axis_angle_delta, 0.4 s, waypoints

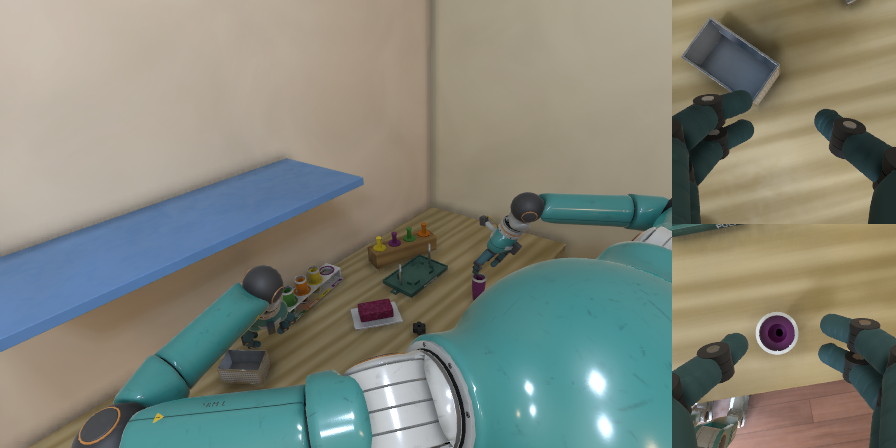R 461 -316 126, 42 7 -90, 17 -99 0, 50, tips 0 -34 145, 12 33 147, -12 32 147. L 489 309 163, 47 2 -88, -2 -100 -3, 43, tips 0 30 145, 12 -30 147, -12 -29 147. Base. Camera -176 367 745, 83 -33 -45, -42 -90 -12

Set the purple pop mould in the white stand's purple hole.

right position: 0.4 0.7 -2.9; gripper: 3.9; thumb: 0.0 0.4 0.0; index: 0.0 -0.5 0.0; middle: 0.0 -0.5 0.0
left position: 0.0 0.0 0.0; gripper: 4.3; thumb: 0.0 0.0 0.0; index: 0.0 0.0 0.0; middle: 0.0 0.0 0.0
